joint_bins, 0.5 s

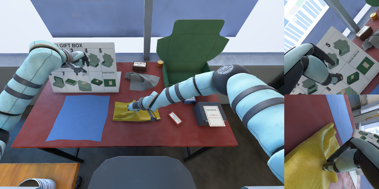R joints 78 22 -113 83 22 -17 46, 440 43 825, 37 0 -93, -1 100 0, 0, tips 12 32 106, 14 43 105, 5 38 53. L joints 32 47 -15 112 65 -91 55, 527 258 1063, 17 -3 -99, -97 16 -17, 14, tips 12 -21 105, 13 -58 105, 6 -37 62. Torso joints 343. Base. Head 0 52. Camera 88 1 1463, 58 0 -81, 0 -100 0

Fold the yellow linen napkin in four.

144 136 127 147 139 122 132 0 128 127 128 128 129 129 128 127 131 128 128 128 128 128 128 128 44 128 128 128 128 128 128 128 128 128 128 128 128 128 128 128
